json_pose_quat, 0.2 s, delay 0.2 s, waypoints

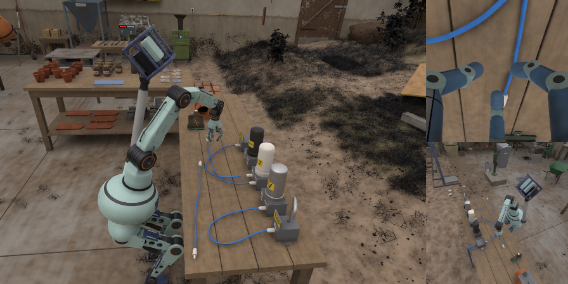R 403 344 82, -2 5 -100, -91 41 4, 37, tips 0 -27 147, 23 13 147, -23 14 147. Base. Camera 155 -1310 1015, 13 86 -50, 99 -12 4
{"arm": {"position": [0.403, 0.344, 0.082], "rotation": [0.003, -0.542, 0.840, 0.027], "gripper": 0.037, "thumb": [0.000, -0.027, 0.147], "index": [0.023, 0.013, 0.147], "middle": [-0.023, 0.014, 0.147]}, "base": [0.000, 0.000, 0.000]}

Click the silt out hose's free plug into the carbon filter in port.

{"arm": {"position": [0.385, 0.409, 0.063], "rotation": [0.003, -0.631, 0.775, 0.037], "middle": [-0.024, 0.014, 0.147]}}
